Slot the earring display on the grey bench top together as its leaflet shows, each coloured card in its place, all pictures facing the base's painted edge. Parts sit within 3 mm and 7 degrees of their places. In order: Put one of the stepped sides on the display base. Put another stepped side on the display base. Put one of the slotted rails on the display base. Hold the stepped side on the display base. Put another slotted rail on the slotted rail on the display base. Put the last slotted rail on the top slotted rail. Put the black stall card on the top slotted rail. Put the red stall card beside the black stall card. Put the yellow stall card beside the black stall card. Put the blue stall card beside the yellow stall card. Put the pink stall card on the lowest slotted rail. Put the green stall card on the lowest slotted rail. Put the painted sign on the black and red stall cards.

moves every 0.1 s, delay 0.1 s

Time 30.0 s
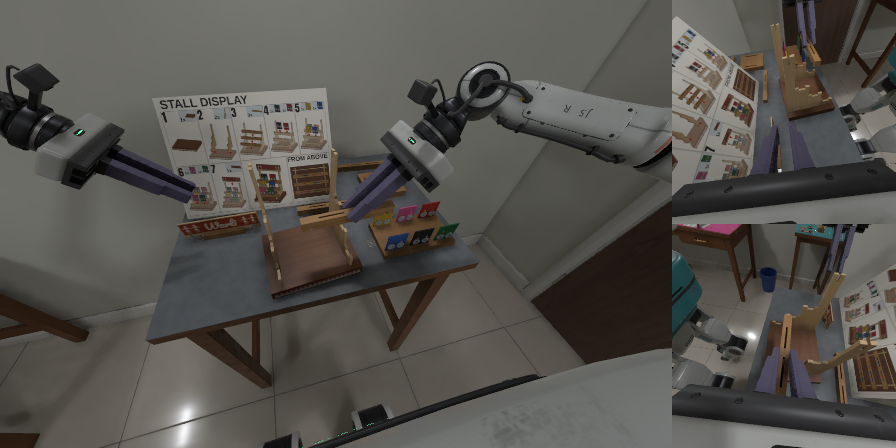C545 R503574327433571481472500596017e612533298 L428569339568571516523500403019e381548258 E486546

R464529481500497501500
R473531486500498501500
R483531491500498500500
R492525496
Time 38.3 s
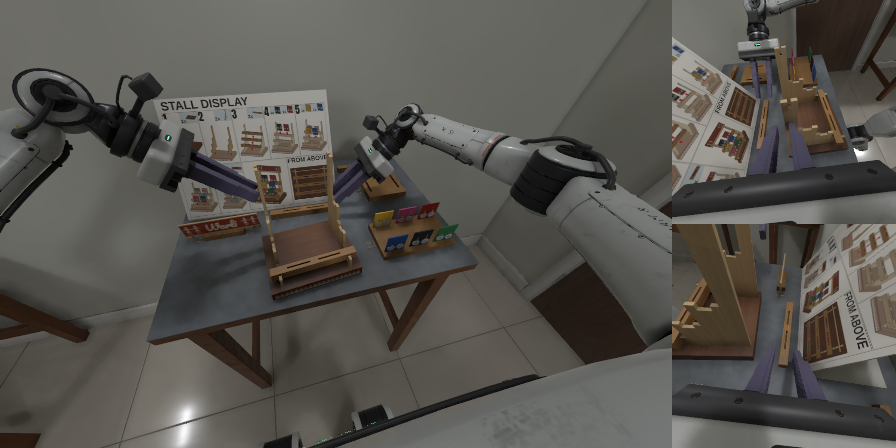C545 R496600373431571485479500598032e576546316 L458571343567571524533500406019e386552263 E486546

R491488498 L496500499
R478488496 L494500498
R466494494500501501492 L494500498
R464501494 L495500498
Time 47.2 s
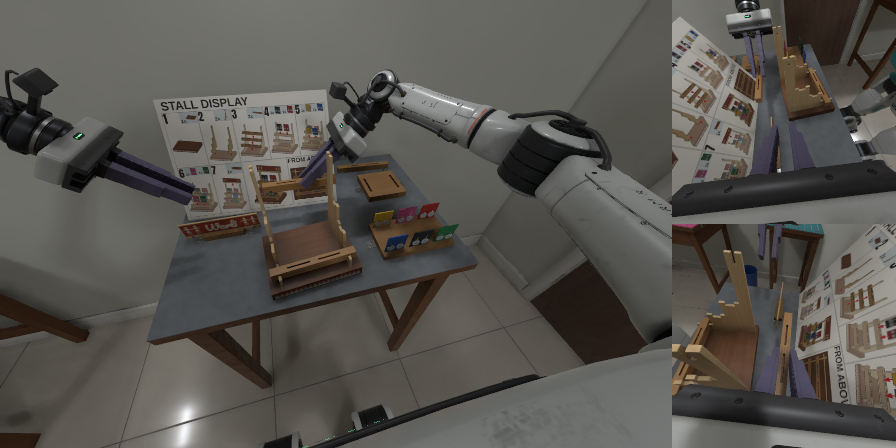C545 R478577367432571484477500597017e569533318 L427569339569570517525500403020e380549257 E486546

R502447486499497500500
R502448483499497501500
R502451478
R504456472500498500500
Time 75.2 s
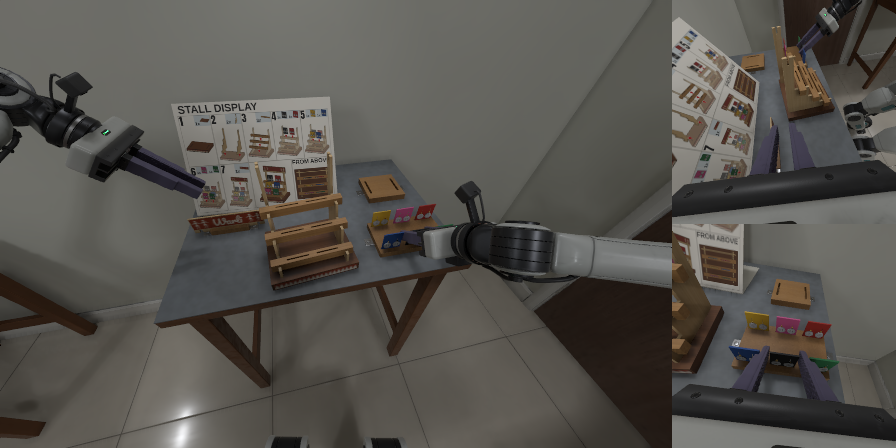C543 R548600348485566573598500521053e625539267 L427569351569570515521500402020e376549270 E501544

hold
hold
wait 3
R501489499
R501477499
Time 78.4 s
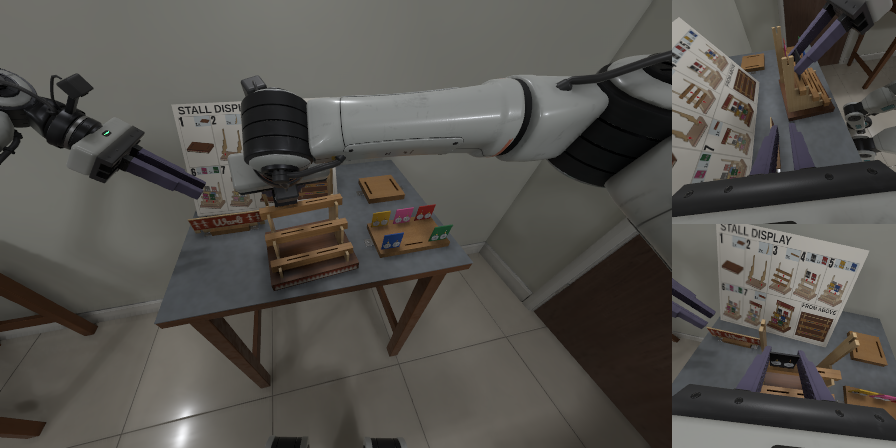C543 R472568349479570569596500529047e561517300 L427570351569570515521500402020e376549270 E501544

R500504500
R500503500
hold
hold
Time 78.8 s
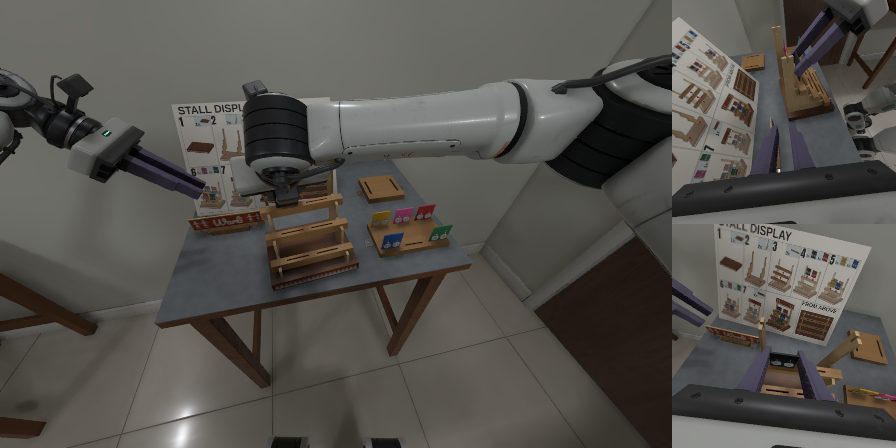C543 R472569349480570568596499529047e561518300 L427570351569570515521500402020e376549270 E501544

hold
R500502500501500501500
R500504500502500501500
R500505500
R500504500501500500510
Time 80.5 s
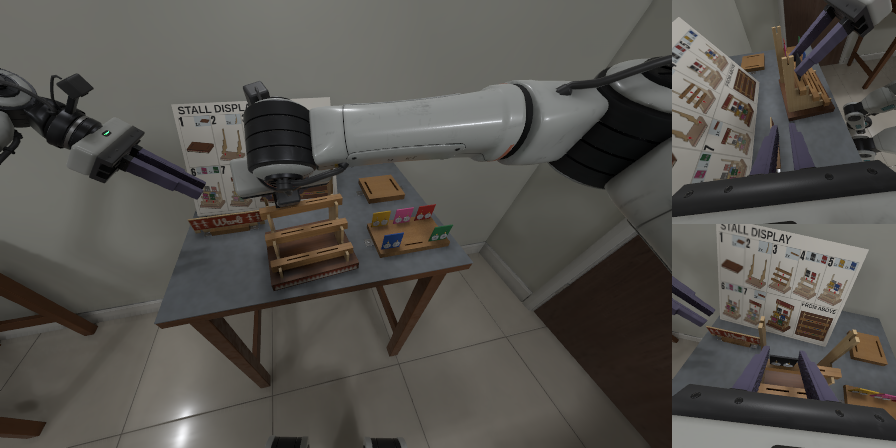C543 R472567348479569569596500529053e562517300 L427570351569570515521500402020e376549270 E501544

R507475491
R513478494
R527488499501501500500
R542500505
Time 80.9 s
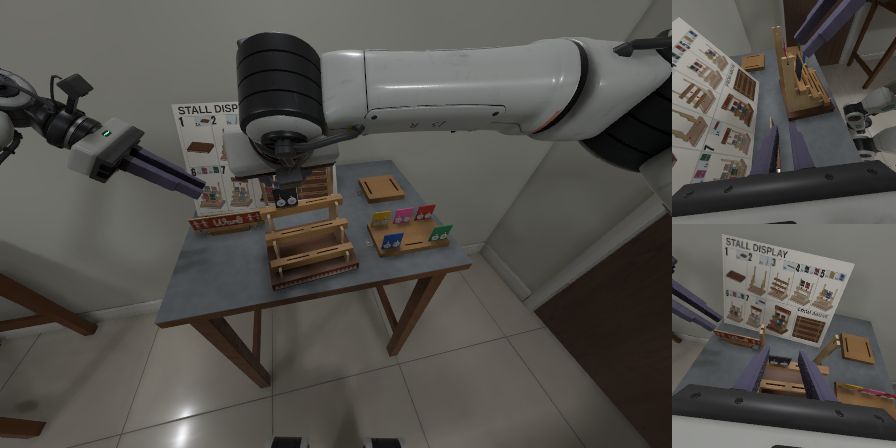C543 R476557345479569569596500529053e565512298 L427570351570570515521500402020e376549270 E501544

R550509510500501500500e547506492
R552514512500502500500
R551517512
R551518512500502500500
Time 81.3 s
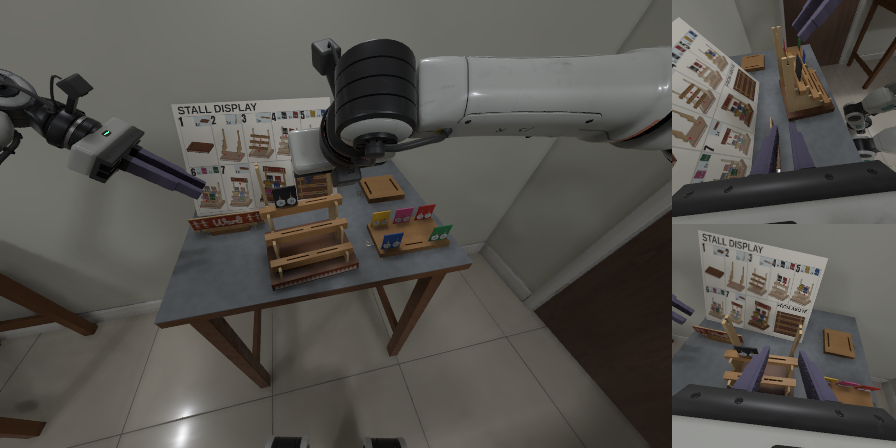C543 R496559348480568571596500528053e584514295 L427570351570570515521500402020e376549270 E501544

R551518513
R550518513500502500500e541513478
R551518512e538512475
R551517512501502500500e536513473
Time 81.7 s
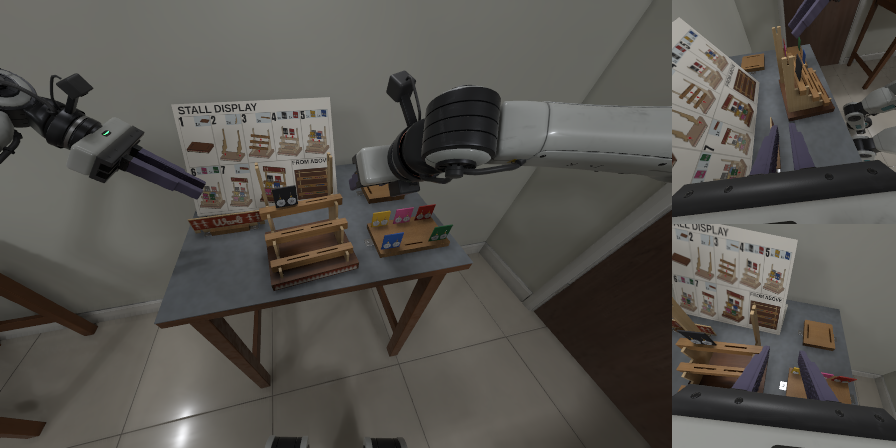C543 R518567353481568571597500525053e604522287 L427570351570570515521500402020e376549270 E501544

R551518512
R551518513501502500500
R551520513
R548521513
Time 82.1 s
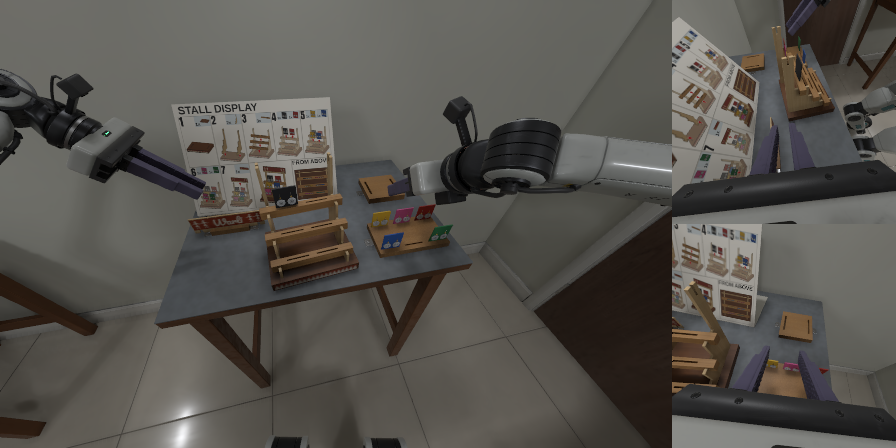C543 R544576359483567573597500523053e621530271 L427570351570570515521500402020e376549270 E501544

R541523513500502500500
R532524513e508506488
R519521511
R508514507
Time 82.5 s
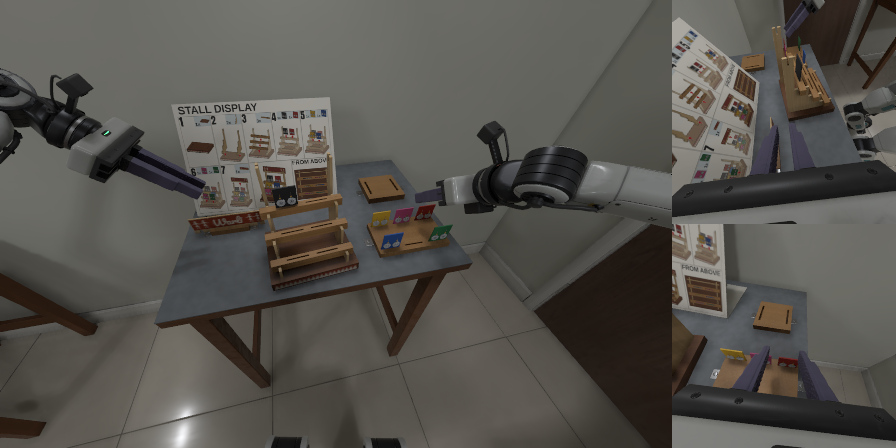C543 R559585364484567573598500521053e625533266 L427570351569570515521500402020e376549270 E501544

R501508503
R500503501
hold
hold
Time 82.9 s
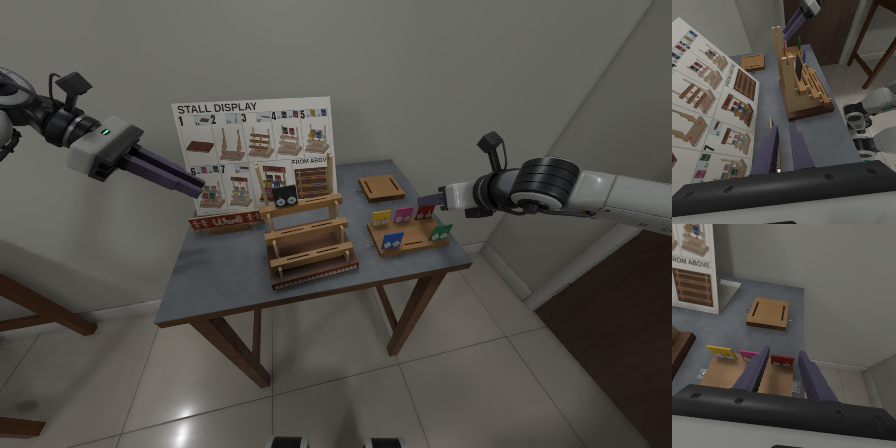C543 R561589366484567573598500521053e625534266 L427569351569570515521500402020e376549270 E501544

R499508502501501500500
R498517505
R498522508
R499521509
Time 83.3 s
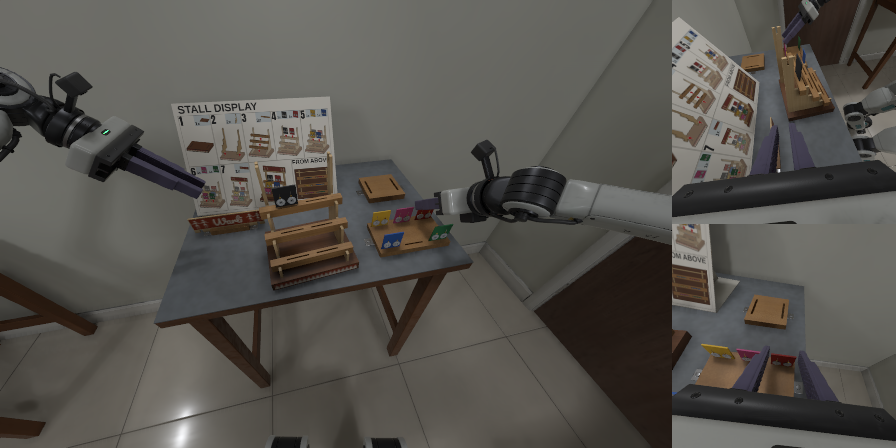C543 R560595368485566573598500520053e624537268 L427569351569570515521500402020e376549270 E501544

R499517506
R499511504
hold
hold
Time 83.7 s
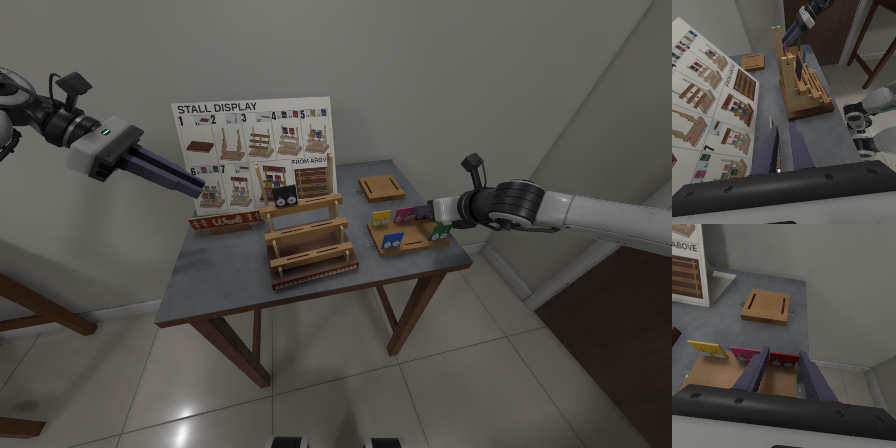C543 R560600370485566573598500520053e623539270 L427569351569570515521500402020e376549270 E501544

R500500500
R500500500500500500483
hold
hold
hold
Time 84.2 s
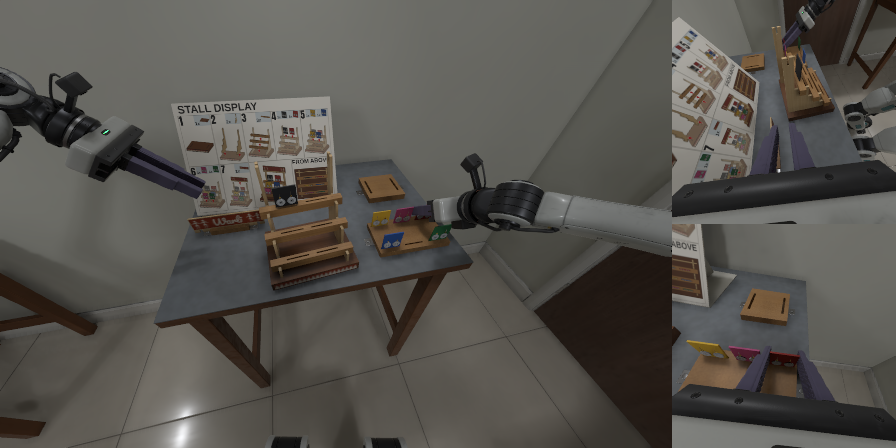C543 R560600370485566573598500520047e623539270 L427569351569570515521500402020e376549270 E501544

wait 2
R500491499
R500479499
R501466498e503483496 Le500500499
R499456497
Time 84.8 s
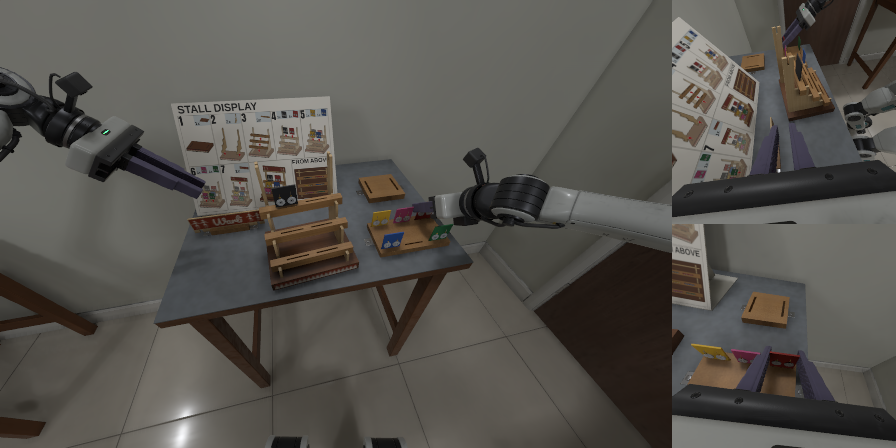C543 R560596370485566574598500520047e623538269 L427569351569570515521500402020e376549270 E501544

R494452495499499499500
R486454493
R475462490499498500500
R465472486e488483513
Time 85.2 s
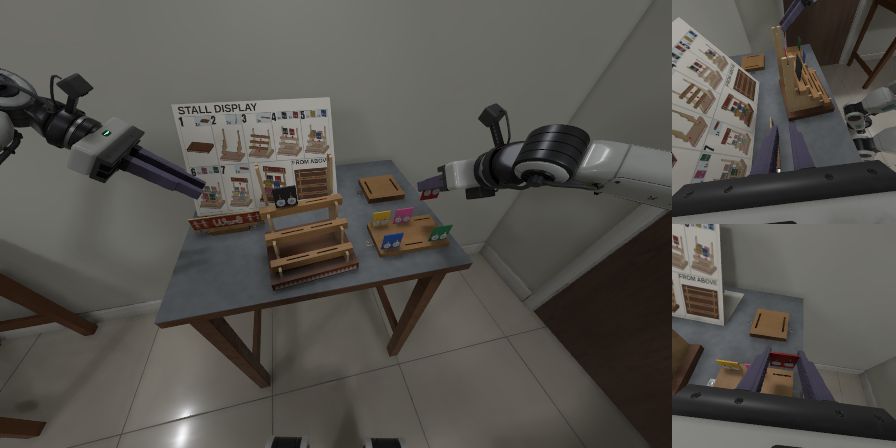C543 R557576368485567573598499521047e623530268 L427570351569570515521500402020e376549270 E501544

R457483484499499500500
R453492484499499499500
R451496485499498500500
R451496487499498500500
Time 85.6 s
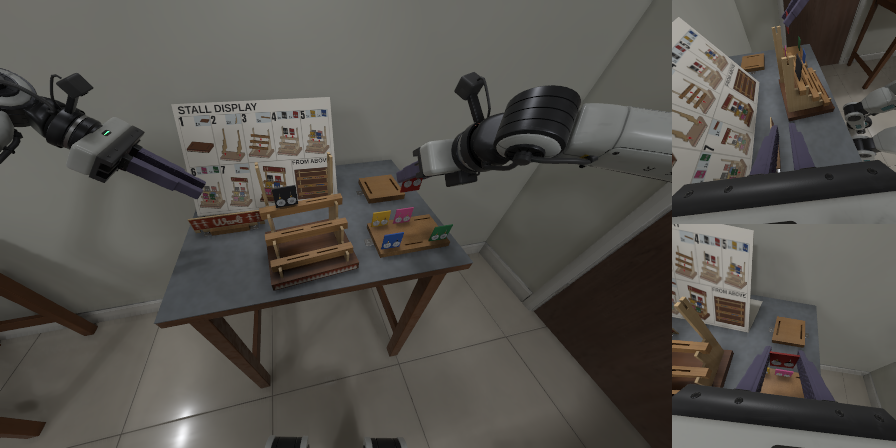C543 R539568361483568572597499523047e616524276 L427570351569570515521500402020e376549271 E501544

R451495489499498500500e468488525
R450493490e464485524
R450492492499498500500
R450490495
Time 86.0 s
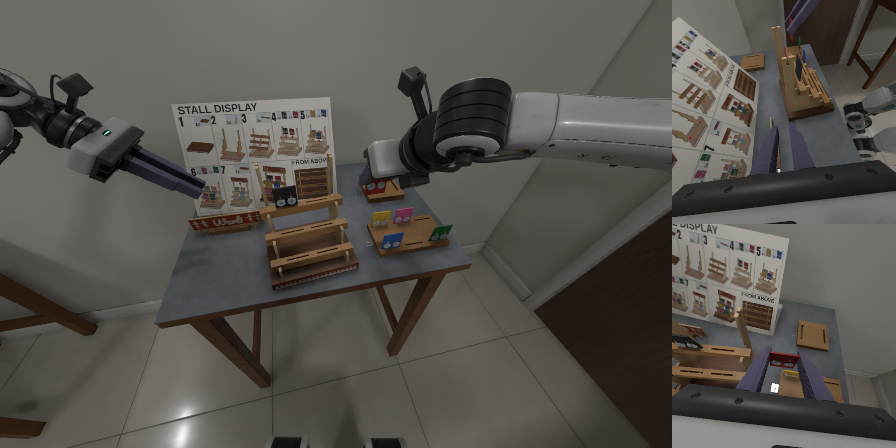C543 R518566356482569570597499525047e602519288 L427570351569570515521500402020e376549270 E501544

R451491496500498500500
R452495496500498500500
R460502497
R470510499499499501500e473501508
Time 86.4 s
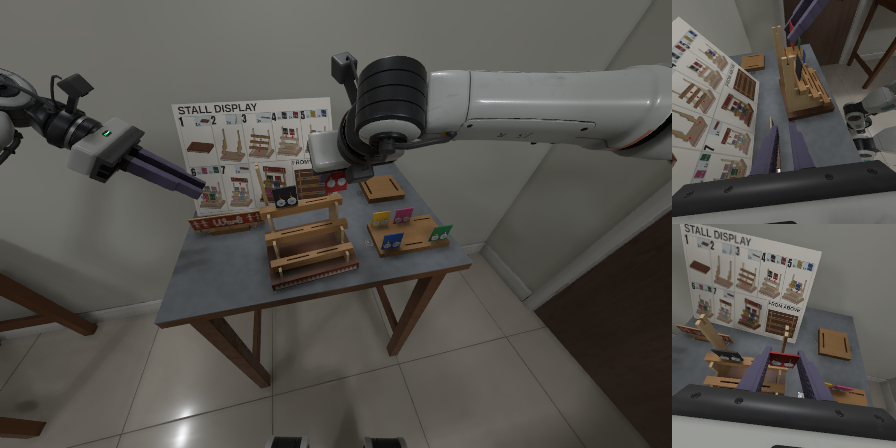C543 R496562354481569569596499528047e583516296 L427570351569570515521500402020e376549270 E501544

R483513500
R494512499500499500500
R499507499
R500503500
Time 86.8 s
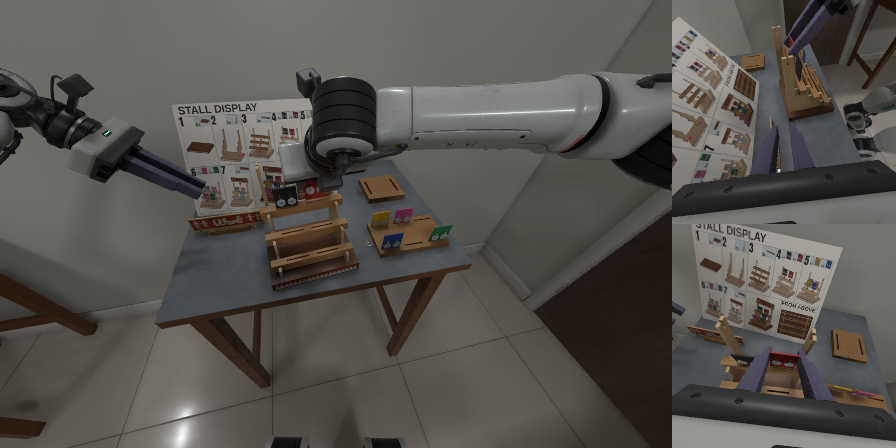C543 R487567354480570569596499529047e576517298 L427570351569570515521500402020e376549270 E501544

hold
hold
R501500501
R501501501
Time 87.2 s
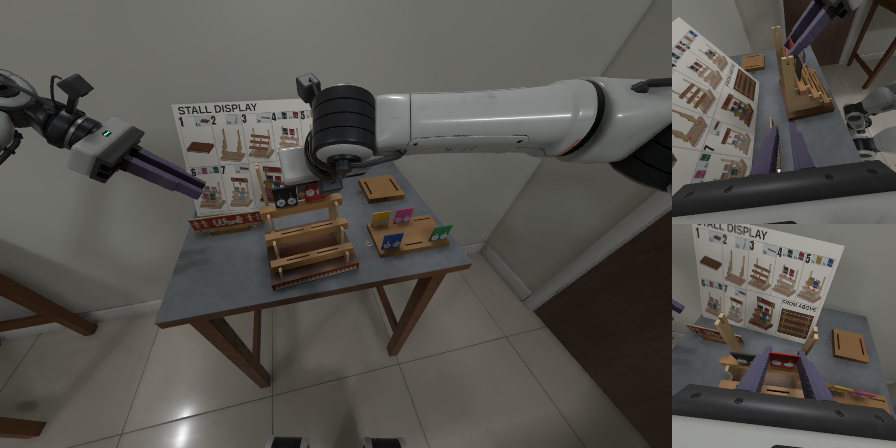C543 R487568354480570569596499529047e576518299 L427570351569570515521500402020e376549270 E501544

R501503501
R501505500
hold
hold
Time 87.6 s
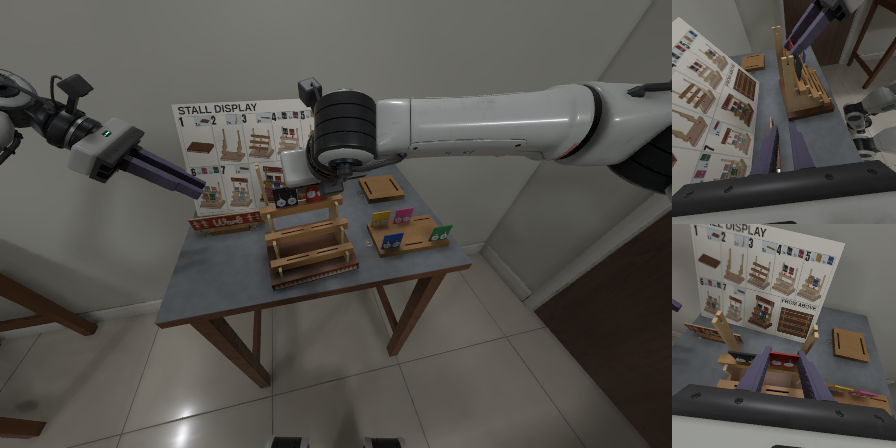C543 R488569354480570568596499529047e576518299 L427570351569570515521500402020e376549270 E501544

hold
R500502500501500501500
R500504500502500501500
R500505500
R499503500501500500510
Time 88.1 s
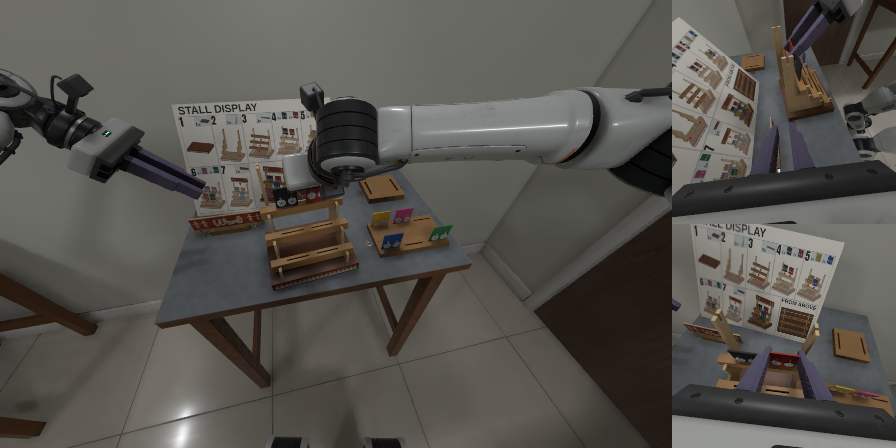C543 R488570354479569570596500529047e576519299 L427570351569570515521500402020e376549270 E501544

R500502500500500500506
hold
hold
hold
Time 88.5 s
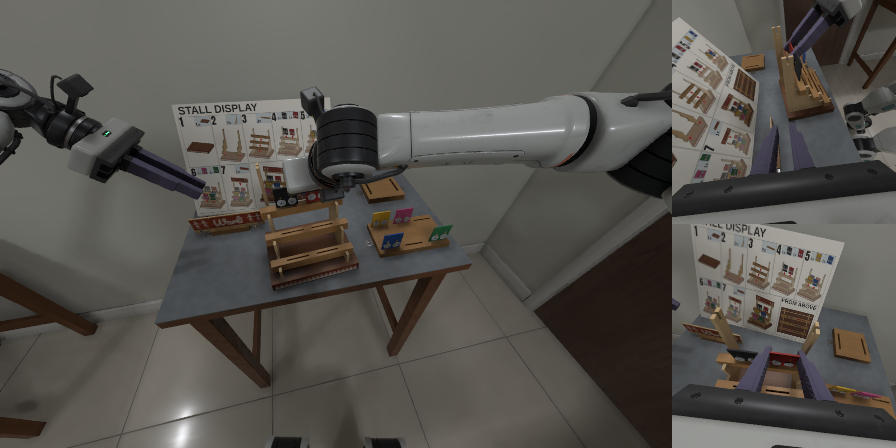C543 R488571354479568570596500529053e577520299 L427570351569570515521500402020e376549270 E501544

hold
hold
hold
R500492497
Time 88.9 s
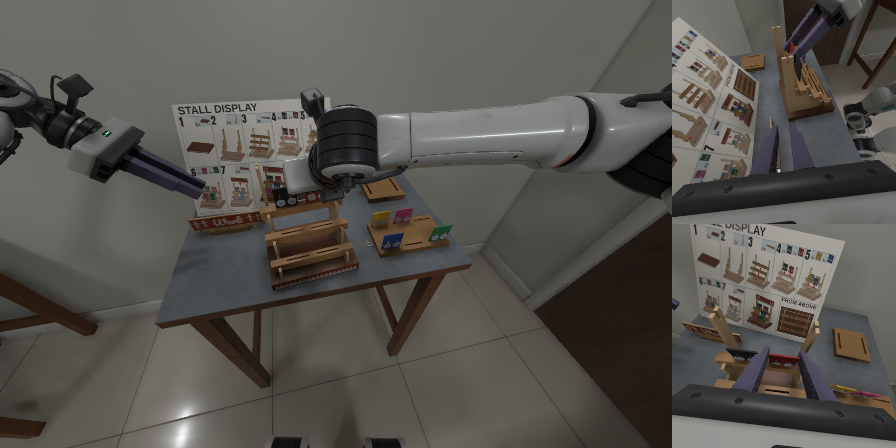C543 R488571354479568570596500529053e577520299 L427570351569570515521500402020e376549270 E501544

R501484494
R503478492
R504477492
R506477492
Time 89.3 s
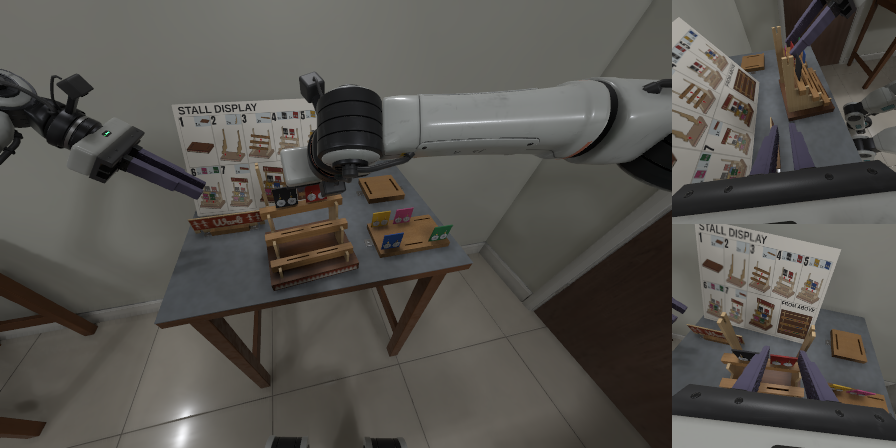C543 R488565352479568570596500529053e577517298 L427570351569570515521500402020e376549270 E501544

R512481493500501500500
R524493497501502500500e521495492
R535507501501502500500e531503490
R541519505500502500500e537512489
